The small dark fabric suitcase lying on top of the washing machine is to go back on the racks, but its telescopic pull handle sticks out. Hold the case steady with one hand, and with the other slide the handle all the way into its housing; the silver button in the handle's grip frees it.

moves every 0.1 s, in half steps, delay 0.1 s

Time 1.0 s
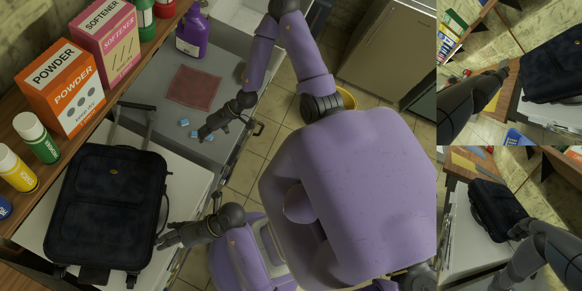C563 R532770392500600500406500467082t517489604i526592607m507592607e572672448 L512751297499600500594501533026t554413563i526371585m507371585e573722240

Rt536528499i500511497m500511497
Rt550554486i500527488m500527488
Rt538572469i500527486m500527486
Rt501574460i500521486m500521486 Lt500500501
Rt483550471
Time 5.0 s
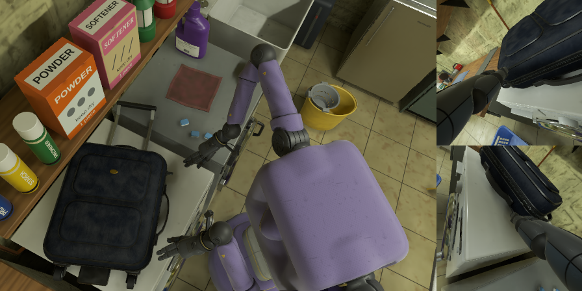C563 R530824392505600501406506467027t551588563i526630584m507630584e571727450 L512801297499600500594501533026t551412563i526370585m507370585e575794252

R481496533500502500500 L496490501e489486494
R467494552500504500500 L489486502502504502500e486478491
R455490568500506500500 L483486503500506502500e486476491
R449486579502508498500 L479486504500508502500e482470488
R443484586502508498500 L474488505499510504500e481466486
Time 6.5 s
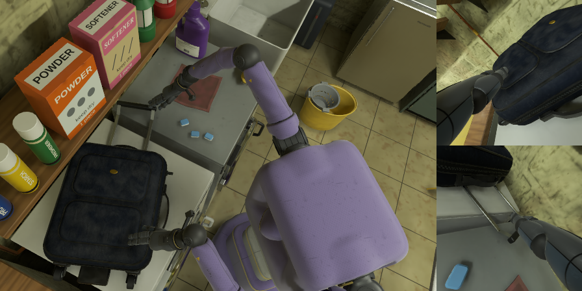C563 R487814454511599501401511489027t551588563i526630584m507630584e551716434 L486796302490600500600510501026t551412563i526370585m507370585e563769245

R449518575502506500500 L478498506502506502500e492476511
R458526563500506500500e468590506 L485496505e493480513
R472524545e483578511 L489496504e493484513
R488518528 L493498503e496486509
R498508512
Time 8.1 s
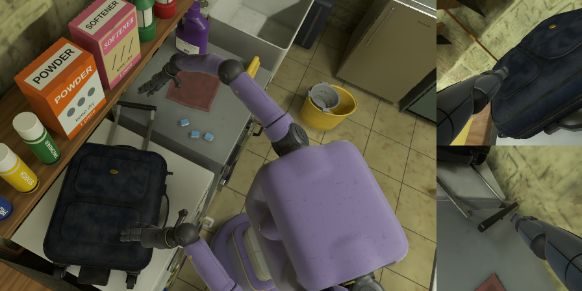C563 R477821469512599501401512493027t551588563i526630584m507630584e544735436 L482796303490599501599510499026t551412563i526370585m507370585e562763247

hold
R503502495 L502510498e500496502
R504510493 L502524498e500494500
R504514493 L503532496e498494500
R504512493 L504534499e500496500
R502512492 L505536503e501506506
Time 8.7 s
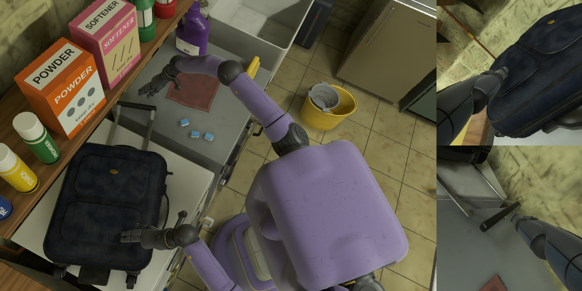C563 R477823468512599501401512493027t551588563i526630584m507630584e543736435 L482801303490599501599510499026t551412563i526370585m507370585e561762246

R502512492 L505536505
R502512490 L507538508i500501501m500501501
R499512485 L505538507499502496500i500503504m500503504
R497512477 L505534505
R498508471 Li500508510m500508510
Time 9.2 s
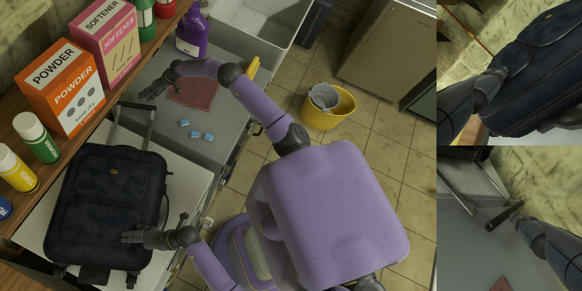C563 R477828465512599501401512493027t551588563i526630584m507630584e542739435 L482807304484599501599516500032t551412563i526364576m507364576e562765247

R497502465 Li500509512m500509513
R498498463 Li500511514m500511514
R497496456 Li500511514m500511514
R497496454 Li500511514m500511514
R505496458 L507524504i500512515m500512515
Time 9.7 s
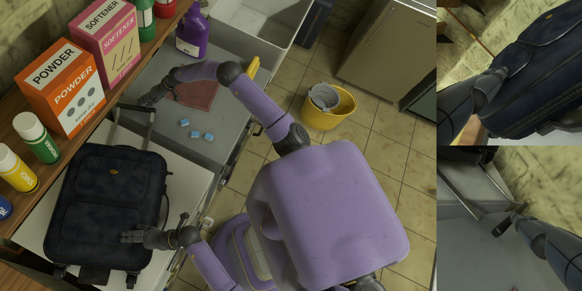C563 R476829457511599501401511495027t551588563i526631584m507631584e541734433 L482808304482598501598518500032t551412563i526365577m507365577e562765246

R518496463 Li500513516m500513516
R544498477500494502500 Li500514516m500514516
R566502487500492502500
R570504480498492502500i500499501 Li500512514m500512514
R557502461498492502500 Li500513514m500513514
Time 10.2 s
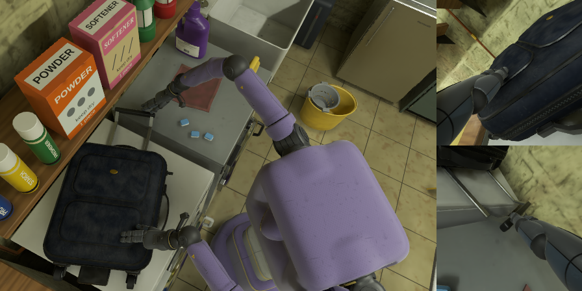C563 R485829452510600501401510494027t551588563i526631583m507631583e551727439 L481807304481598501598519500030t551412563i526367580m507367580e562765246

R532502427499490504500i500499501 Li500513515m500513515
R506502401499488504500 L510528502i500514515m500514515
R494502391499486504500i500499500 Li500515516m500515516
R491502390499488506500m500499501 L510528502i500516517m500516517
R491502390499488506500i500498501 Li500516517m500516517
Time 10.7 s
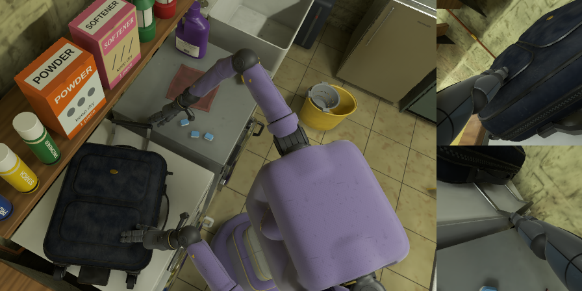C563 R489830432506600501401506489027t551588563i526631583m507631583e553726441 L481807304481598501598519500029t551412563i526367581m507367581e562765246

R492502390i500497502 Li500517517m500517517
R494500403498490502500 Li500518518m500518518
R495498415i500497502e470502477 Li500518518m500519518
R498498434i500497502e472500478 Li500519518m500519518
R499498449500494500500i500497502
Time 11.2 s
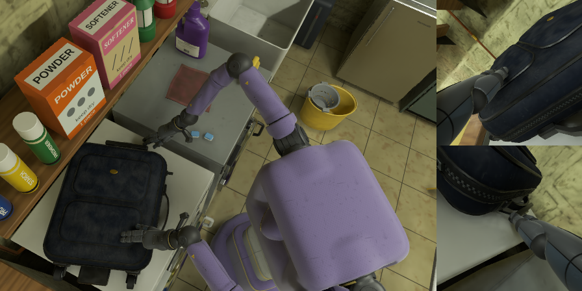C563 R486830408503600500401503486026t551588563i526630584m507630584e547728436 L481806304481598501598519500028t551412563i526369583m507369583e562765246

R500498461 Li500519517m500519517
R501498467 Li500519517m500519517
R501498474m500500501 Li500519517m500519517
Ri500498502 Li500519517m500519517
hold
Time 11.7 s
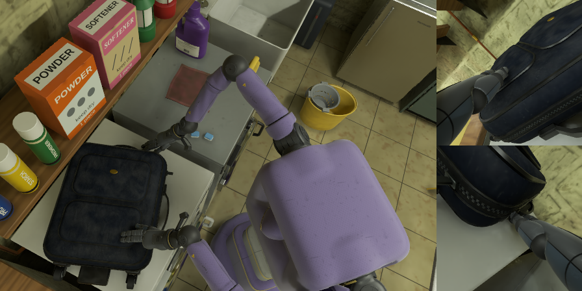C563 R486831403502600501401502489025t551588563i526629585m507629585e546729436 L481806304480598501598520500027t551412563i526370584m507370584e562765246

Ri500498502m500501499
R501496484 L516532503
R504494501i500499501 L516516503m500519517
R510488522i500498502 L516496501i500519517
R520472551 L522466501e494470501
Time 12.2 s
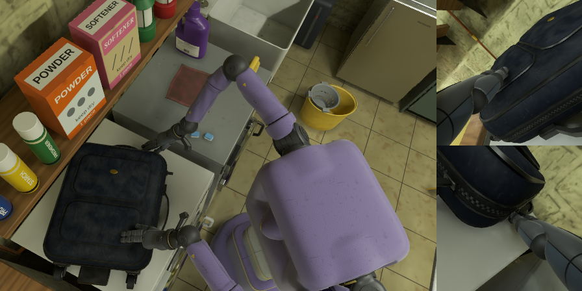C563 R486830404502600500401502488025t551588563i526628586m507628586e547728437 L481805304482598501598518500025t551412563i526372586m507372586e562763246

R530456572i500501500 L529440496e492444488
R537438569i500501499 L535422489i500512509m500512509e495438476
R539430557i500501499 L536416483i500495496m500495496e503448468
R535440540 L532436482i500487489m500487489e503466474
R526456524 L525458487i500486488m500486488
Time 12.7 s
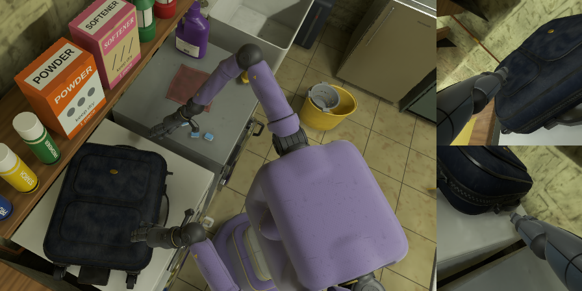C563 R494817420502600500401502484026t551588563i526630585m507630585e561713439 L488788302488599500599512498012t551412563i526385598m507385598e562751239

R514478511 L514480493i500491491m500491491
R505490503 Li500493493m500493493
R504498501
L504498499
hold
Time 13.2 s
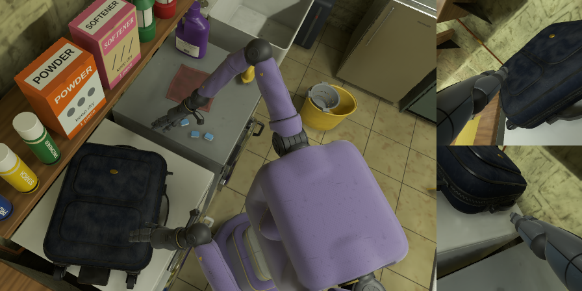C563 R496813422503600501401503484026t551588563i526630585m507630585e563710439 L490785301489599500599511498026t551412563i526370585m507370585e562750238

Li500500499m500500499
L502498498i500499499m500499499
R502498498 Li500501500m500501500
R502500498 Li500500501m500500501
hold
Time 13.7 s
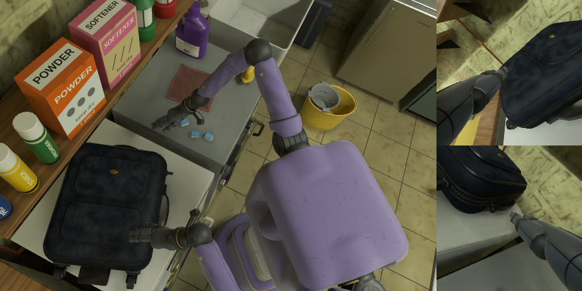C563 R496813422503600501401503484026t551588563i526630585m507630585e562711439 L490785301489599500599511498026t551412563i526370584m507370584e562750238

R502498500
hold
Li500500499m500500499
hold
hold
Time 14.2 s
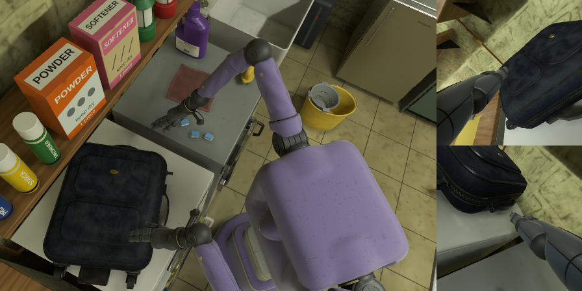C563 R496813422503600501401503484026t551588563i526630585m507630585e562711439 L490785301489599500599511498026t551412563i526370585m507370585e562750238

hold
hold
hold
hold
hold
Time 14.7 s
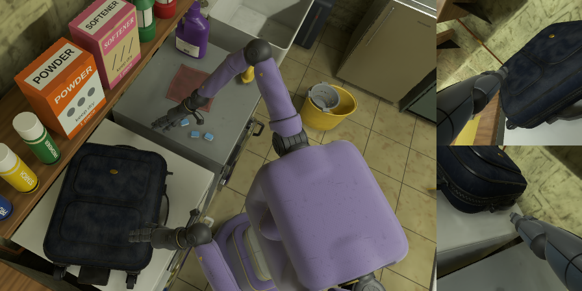C563 R496813422503600501401503484026t551588563i526630585m507630585e562711439 L490785301489599500599511498027t551412563i526370584m507370584e562750238

done
